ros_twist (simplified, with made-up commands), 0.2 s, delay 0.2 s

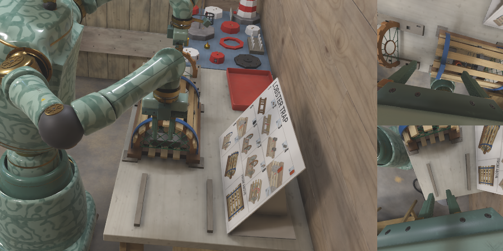R 477 -297 231, 0 0 -100, 100 0 0, 29. L 497 154 216, 0 0 -100, 1 -100 0, 110. Base. Camera 506 -1212 956, 3 80 -60, 100 3 9

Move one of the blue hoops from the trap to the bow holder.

right_twist: {linear: {x: 0.000, y: 0.000, z: 0.000}, angular: {x: 0.00, y: 0.00, z: 0.00}}
right_gripper: {position: 0.030}
left_twist: {linear: {x: -0.029, y: -0.018, z: -0.072}, angular: {x: -0.02, y: -0.03, z: -0.02}}
left_gripper: {position: 0.037}
cmd_vel: {linear: {x: 0.000, y: 0.000}, angular: {z: 0.00}}
